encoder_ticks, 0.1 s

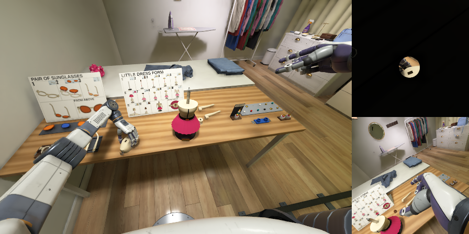R joints 90 104 -56 126 86 -59 93, 458 -402 462, 58 58 -57, 71 -71 0, 57, tips 15 -2 125, 15 96 126, 6 44 74, -10 40 66, -21 39 60. L joints 60 21 -57 38 94 -111 -92, 530 216 22, -41 10 -91, 42 90 -9, 63, tips 16 -6 125, 21 -83 125, 4 -84 125, -13 -80 121, -28 -81 109. Torso joints 640. Base. Head -8 46. Camera 130 -11 613, 69 -10 -72, -14 -99 0
3068,3229,1408,3479,3023,1381,3105,57,15,-2,125,15,96,126,6,44,74,-10,40,66,-21,39,60,2731,2285,1400,2476,3121,787,1000,63,16,-6,125,21,-83,125,4,-84,125,-13,-80,121,-28,-81,109,640,0,0,2048,1956,2569

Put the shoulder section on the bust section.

3068,3229,1408,3479,3022,1380,3106,58,15,-2,125,15,96,126,6,44,74,-10,40,66,-21,39,60,2732,2291,1404,2491,3125,784,1014,48,17,-34,122,21,-66,123,4,-76,124,-13,-76,121,-28,-80,109,640,0,0,2048,1957,2569
